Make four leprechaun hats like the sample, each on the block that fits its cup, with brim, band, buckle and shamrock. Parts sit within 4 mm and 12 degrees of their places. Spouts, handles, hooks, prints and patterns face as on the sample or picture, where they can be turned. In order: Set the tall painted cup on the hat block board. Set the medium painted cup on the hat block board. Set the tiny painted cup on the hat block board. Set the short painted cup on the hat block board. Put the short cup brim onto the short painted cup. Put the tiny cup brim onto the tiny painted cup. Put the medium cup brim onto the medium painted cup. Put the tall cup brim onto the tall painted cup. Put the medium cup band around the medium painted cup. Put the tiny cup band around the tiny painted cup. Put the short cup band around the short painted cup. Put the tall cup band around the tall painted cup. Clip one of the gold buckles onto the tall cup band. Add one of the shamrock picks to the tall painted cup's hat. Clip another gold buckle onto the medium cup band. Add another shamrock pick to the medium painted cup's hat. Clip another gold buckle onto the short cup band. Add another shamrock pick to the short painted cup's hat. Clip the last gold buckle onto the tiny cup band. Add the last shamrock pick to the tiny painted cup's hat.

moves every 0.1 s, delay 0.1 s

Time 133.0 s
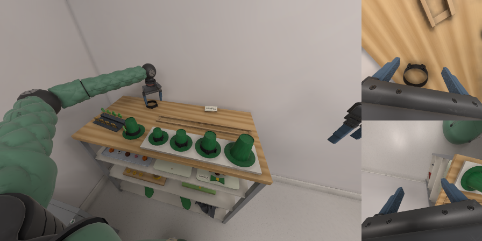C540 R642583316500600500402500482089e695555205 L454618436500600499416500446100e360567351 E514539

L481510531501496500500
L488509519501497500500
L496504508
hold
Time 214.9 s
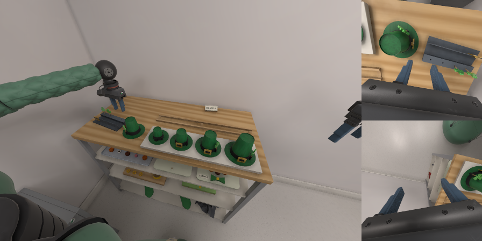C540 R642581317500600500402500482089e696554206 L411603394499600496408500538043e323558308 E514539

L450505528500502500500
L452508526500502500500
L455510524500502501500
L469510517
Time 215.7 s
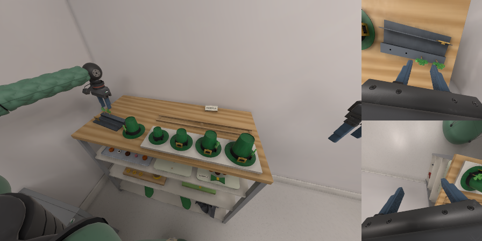C540 R642581317500600500402500482089e696554206 L384611410498600495409500542043e321560303 E514539

hold
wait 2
L501498498
L502498498
hold
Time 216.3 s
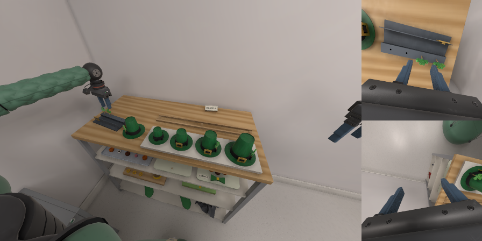C540 R642581317500600500402500482089e696554206 L384610410498600495409500542043e321560303 E514539

hold
L501498499
hold
L500500499500501499500
L499505500
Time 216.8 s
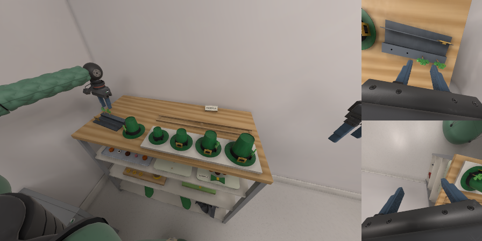C540 R642581317500600500402500482089e696554206 L385610410498600495409500542043e321560303 E514539

L499511500499500499500
L499516499499500499500
L500517498
L500513498
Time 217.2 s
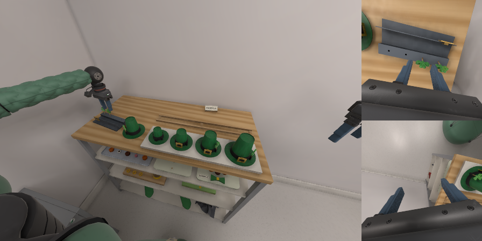C540 R642581317500600500402500482089e696554206 L384616410499600494409502542043e321560303 E514539

L500507498
hold
hold
L501498499500500500496
hold
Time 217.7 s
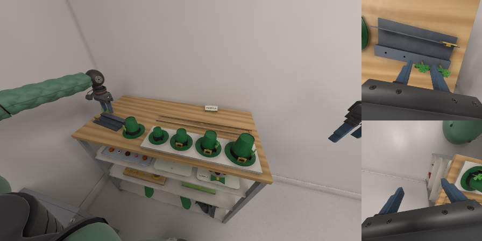C540 R642581317500600500402500482089e696554206 L384619410499600494409502542043e321561303 E514539

hold
L500498499500500500496
hold
L500498499500500500496
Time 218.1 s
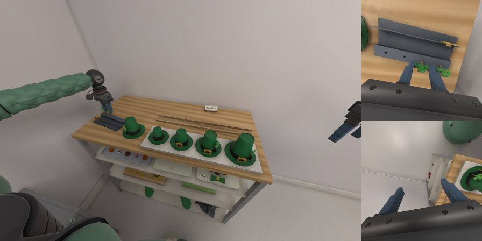C540 R642581317500600500402500482089e696554206 L384619410499600494409502542036e321561303 E514539

hold
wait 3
L500492499
L501484499
L504473497500499500500e502494505
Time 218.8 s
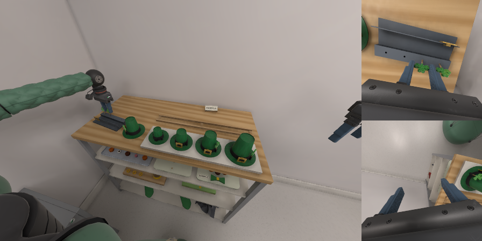C540 R642581317500600500402500482089e696554206 L384618410499600494409502542035e321561303 E514539

L509465495500498500500
L519461490501495500500
L531464484501492500500
L540470478500489500500
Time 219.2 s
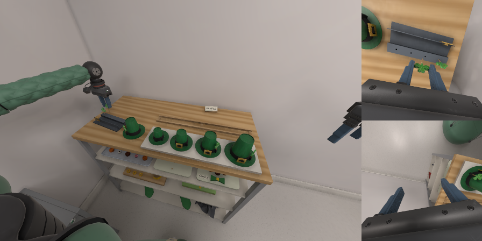C540 R642582317500600500402500482089e696554206 L388607408500600494408502539035e321559303 E514539

L547476475500488500500
L551482474500486500500
Re499500505 L552485474501486500500e509497518
L553489473501486499500e512496519
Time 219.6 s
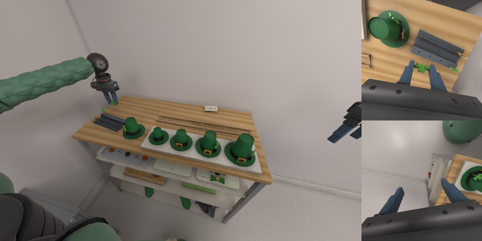C540 R642582317500600500402500482089e696554206 L406597399500600495403501523035e323559307 E514539

L551490473501486499500
L553491472500486499500
L553492472500486500500
L553492473500486500500
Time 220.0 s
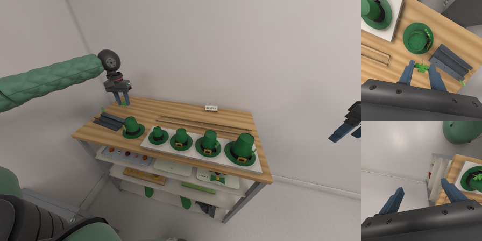C540 R642581317500600500402500482089e696554206 L425592389501600497400501505035e327557314 E514539

L552492473500486500500e522495532
L553492472501486500500
L552492473501486500500
L552492473500486499500
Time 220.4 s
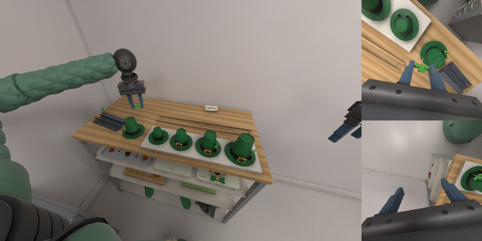C540 R642582317500600500402500482089e696554206 L449589376501600498402500482035e335555326 E514539

L552491473500486499500
L552492472501486500500e537492539
L552492473501486500500e541488539
L551492473500486500500
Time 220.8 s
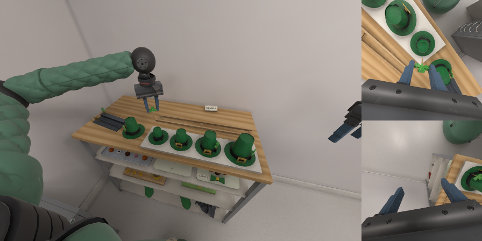C540 R642582317500600500402500482089e695554206 L471586365501600499407501463035e349553341 E514539

L551492473500486500500
L549498473500486500500
L546505475501487500500
L540518479500489500500
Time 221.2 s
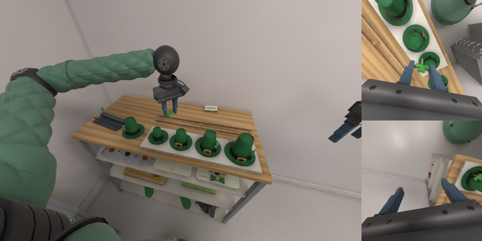C540 R642582317500600500402500482089e695554206 L492584354500600500416500445035e368548357 E514539

L532530482500491499500
L521540488500493499500e524517513
L512544492
L505535496500498500500
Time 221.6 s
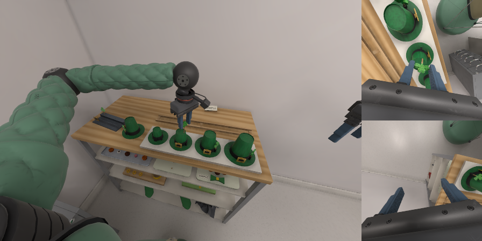C540 R641581317500600500402500482089e695554206 L506595347500600500425500434035e382551365 E514539

L501523498
L499511499
hold
L499499499
